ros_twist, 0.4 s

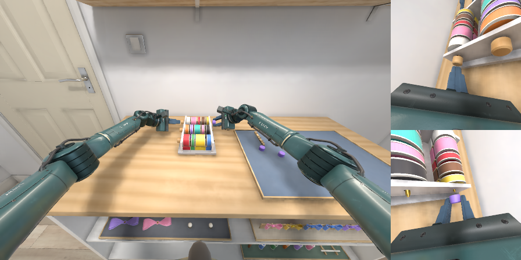R 753 -94 828, 61 53 -59, 69 0 72, 23. L 755 118 826, 58 -71 -40, -57 -1 -82, 0. Base. Head 1 33. Camera 118 2 1191, 84 2 -55, 3 -100 0

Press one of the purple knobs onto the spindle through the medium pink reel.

right_twist: {linear: {x: 0.000, y: 0.022, z: 0.000}, angular: {x: 0.00, y: 0.00, z: 0.00}}
right_gripper: {position: 0.000}
left_twist: {linear: {x: 0.000, y: -0.021, z: 0.000}, angular: {x: 0.00, y: 0.00, z: 0.00}}
left_gripper: {position: 0.000}
cmd_vel: {linear: {x: 0.000, y: 0.000}, angular: {z: 0.000}}
head: {pan: 0.00, tilt: 0.00}
